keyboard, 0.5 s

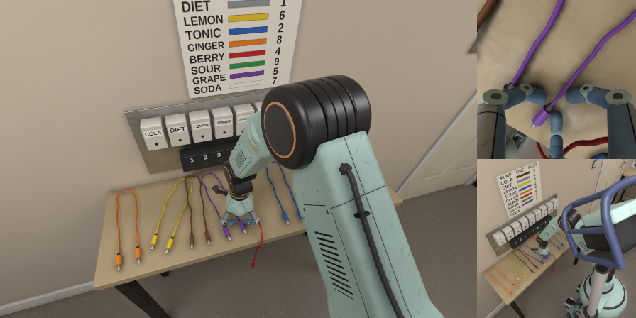R 4 695 413, 0 100 -1, 86 0 51, 30, tips 0 -23 132, 20 11 133, -20 12 133. Base. Camera 1515, 0 69 72, 100 0 0

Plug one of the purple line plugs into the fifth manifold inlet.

> x10 thumb 0 5 0 index -5 -2 0 middle 5 -2 0
